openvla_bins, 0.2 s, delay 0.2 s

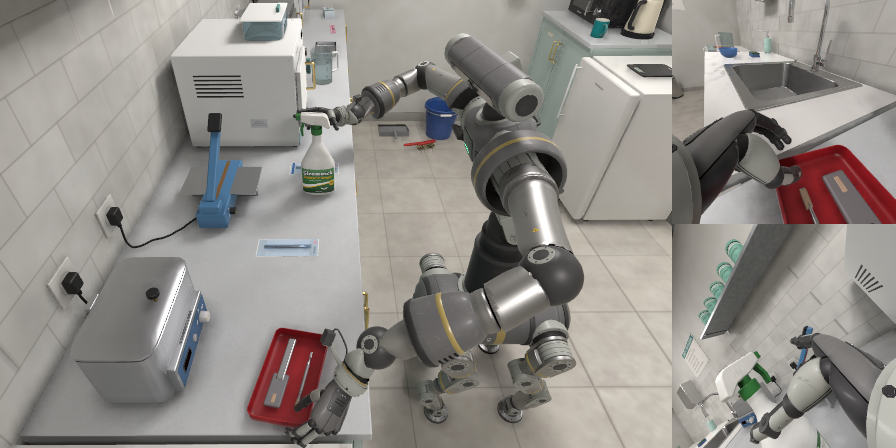R -52 -312 1294, -14 60 -79, -94 -33 -8, 81, tips 13 -17 100, 20 108 94, 3 115 97, -11 64 102, -23 65 92. L -73 355 767, -67 47 57, 18 -64 75, 31, tips 13 -18 104, 20 -61 105, 5 -61 105, -8 -33 55, -18 -33 50. Camera 803, 0 -76 -65

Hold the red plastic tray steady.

128 128 128 128 128 128 255 128 128 128 128 128 128 128 128 128 128 128 128 128 128 128 128 130 130 128 128 128 98 128 128 128 128 128 128 128 128 128 128 128 128 128 128 128
